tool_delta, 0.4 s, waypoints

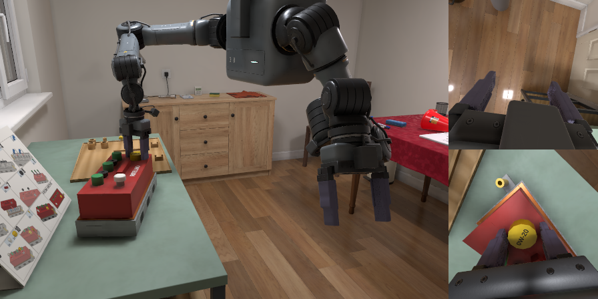R -293 370 1091, 0 100 0, 89 0 -45, 56. L 228 284 516, 5 90 -44, -95 -9 -29, 94. Base. Camera 511, 0 31 95, 100 -1 0

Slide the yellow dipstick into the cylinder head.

R500500491500500500500 L500500500 B500500500
